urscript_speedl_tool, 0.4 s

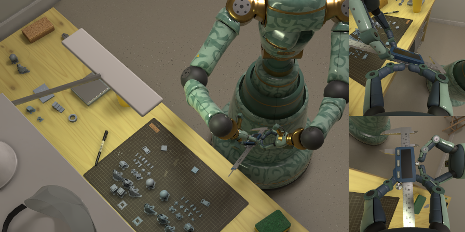R 181 1483 811, 57 82 10, 81 -53 -26, 24, tips 0 -19 95, 0 16 97. L 211 1488 825, -80 52 28, 40 13 91, 3, tips 0 7 85, 0 -7 85. Camera 1629, -3 85 52, 100 4 0

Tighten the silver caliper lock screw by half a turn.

speedl(in_tool([0.000, 0.000, 0.000, 0.00, 0.00, 0.00]), a=5) # right
rq_move(226) # right
set_thumb([0.000, 0.000, 0.000]) # right
set_index([0.000, 0.000, 0.000]) # right
speedl(in_tool([-0.002, 0.000, -0.005, 0.01, 0.00, -1.73]), a=5) # left
rq_move(224) # left
set_thumb([0.000, 0.003, 0.000]) # left
set_index([0.000, -0.003, 0.001]) # left
